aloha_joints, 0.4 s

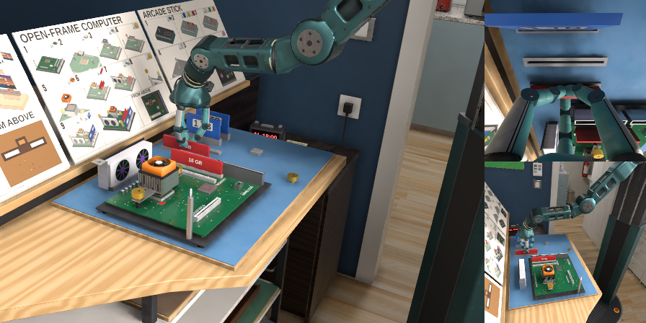R joints 32 32 49 -20 -47 -143, 515 -299 49, 2 4 -100, -51 86 2, 2, tips 0 -7 149, 6 3 151, -13 7 152. Torso joints 825. Base. Camera 478 946 563, -8 -91 -41, -100 5 7
[0.562, 0.562, 0.864, -0.353, -0.826, -2.496, 0.01, 0.000, -0.007, 0.149, 0.006, 0.003, 0.151, -0.013, 0.007, 0.152, 0.825, 0.000, 0.000, 0.000]

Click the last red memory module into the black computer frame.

[0.562, 0.557, 0.886, -0.348, -0.842, -2.504, 0.21, 0.000, 0.015, 0.134, -0.026, -0.015, 0.121, 0.023, -0.013, 0.122, 0.825, 0.000, 0.000, 0.000]
